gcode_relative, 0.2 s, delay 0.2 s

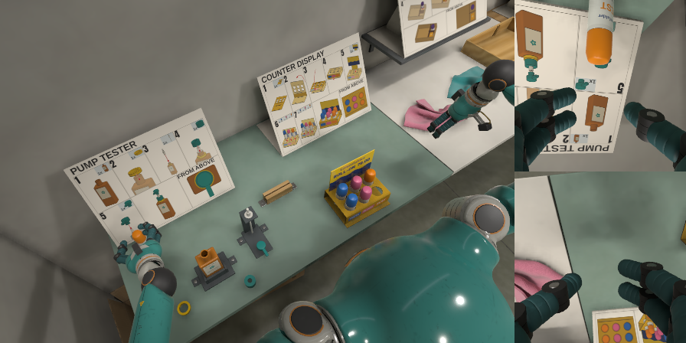R 341 -439 193, 23 2 -97, 3 100 3, 32, tips 0 -25 145, 12 24 147, -12 24 146. L 522 483 159, 87 16 -47, -18 98 -1, 42, tips 0 30 145, 12 -29 147, -12 -29 146. Base. Camera 30 317 945, 52 -23 -82, -50 -86 -7

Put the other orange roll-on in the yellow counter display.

T1 G91 G1 X0.0 Y0.0 Z0.0 A0.0 B0.0 C0.0 S32.0
T2 G91 G1 X10.2 Y0.8 Z-1.0 A-1.8 B9.8 C1.2 S42.6
